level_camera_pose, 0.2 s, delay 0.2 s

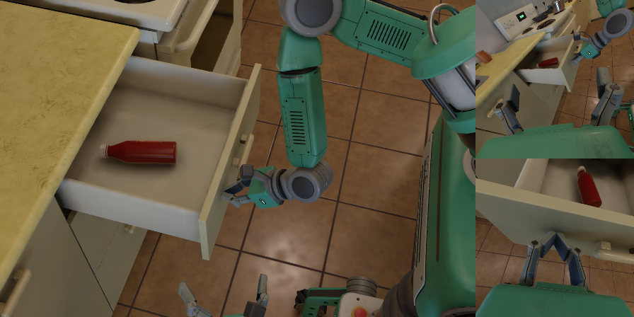R -19 1061 653, -77 60 21, 27 0 96, 0. L -22 891 375, -21 22 95, 97 16 17, 116. Camera 1162, 0 82 58, 100 0 0
R495765413423560521527500596000 L494723344479522595597516517116

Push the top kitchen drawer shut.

R476765418420556522527500596000
